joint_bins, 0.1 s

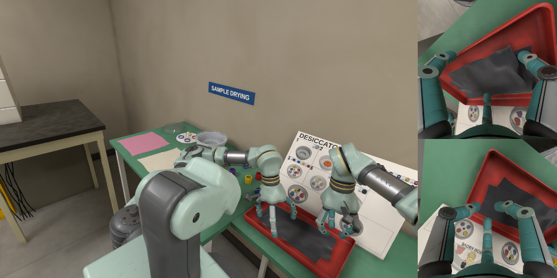R joints 109 13 -96 78 -118 123 111, 535 -64 105, 0 -14 -99, 0 99 -14, 30, tips 0 -23 147, 20 12 147, -20 11 146. L joints 86 36 -74 104 -117 106 125, 488 97 40, 0 -30 -95, 0 95 -30, 119, tips 0 67 147, 59 -34 147, -58 -34 146. Torso joints 246. Base. Camera -50 -138 616, 60 67 -44, 76 -65 3

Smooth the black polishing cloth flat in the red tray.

128 128 128 128 128 128 128 62 128 125 128 130 129 128 125 130 128 128 128 128 128 128 128 128 216 128 128 128 128 128 128 128 128 128 128 128 128 128
